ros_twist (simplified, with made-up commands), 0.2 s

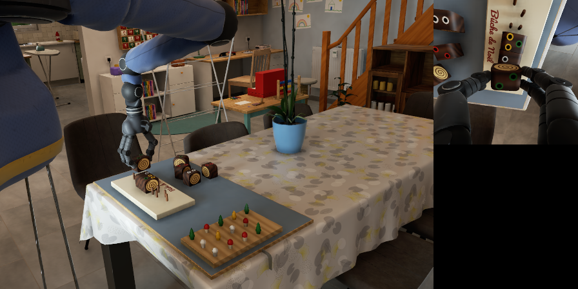R 750 57 139, 0 0 -100, -92 40 0, 55, tips 0 -39 177, 15 39 178, -15 39 178. Camera -398 -737 670, 87 36 -34, 37 -93 -4

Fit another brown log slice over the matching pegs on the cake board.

twist: {linear: {x: -0.004, y: 0.067, z: -0.030}, angular: {x: -0.02, y: 0.00, z: -0.38}}
gripper: {position: 0.040}
thumb: {thumb_x: 0.000, thumb_y: 0.000, thumb_z: 0.000}
index: {index_x: 0.000, index_y: 0.000, index_z: 0.000}
middle: {middle_x: 0.000, middle_y: 0.000, middle_z: 0.000}
